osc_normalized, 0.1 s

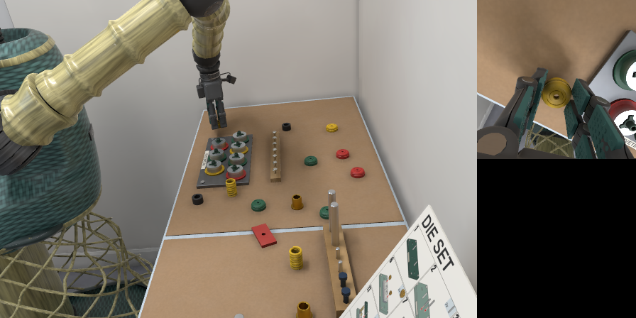R 565 200 53, 0 0 -100, 1 -100 0, 34. Base. Camera 448 -1187 676, 10 87 -49, 97 -19 -13

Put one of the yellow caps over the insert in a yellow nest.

[-0.031, -0.139, 0.039, -0.007, 0.005, -0.047, 0.49, 0.000, 0.000, 0.000]
